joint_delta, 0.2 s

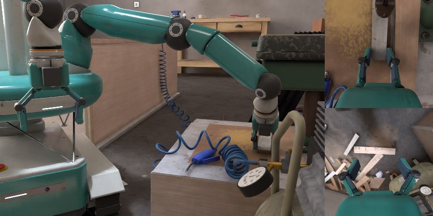R joints -30 55 103 -30 36 56, 437 36 171, 0 0 -100, 0 100 0, 96. L joints 42 78 35 -52 63 -63, 436 658 26, -33 38 -87, 74 67 2, 39. Torso joints 101. Camera 1085 -52 346, -86 46 -22, 47 88 0

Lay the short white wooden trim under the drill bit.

L500504495498500501491
